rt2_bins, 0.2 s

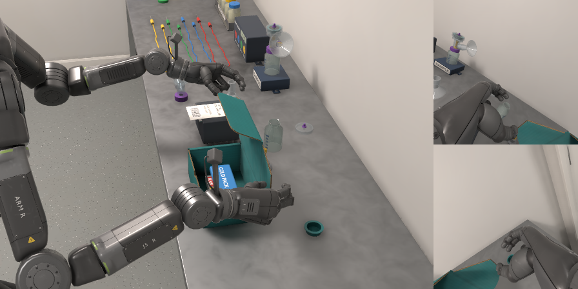R 530 -360 185, 68 63 -37, 68 -73 0, 32, tips 15 23 124, 24 70 125, 6 70 125, -10 40 66, -21 39 60. L 632 65 186, 32 -87 -37, -94 -35 0, 62, tips 15 -10 124, 24 -85 125, 6 -89 125, -10 -40 66, -21 -39 60. Base. Camera -12 -1252 1009, 34 75 -57, 91 -41 0

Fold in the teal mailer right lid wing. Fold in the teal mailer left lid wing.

0 128 128 128 128 128 128 170 128 128 128 128 128 128 128 128 128 128 128 128 128 128 128 126 118 128 128 128 128 146 128 122 128 128 134 128 128 134 128 128 128 128 128 128 128 128 128 128
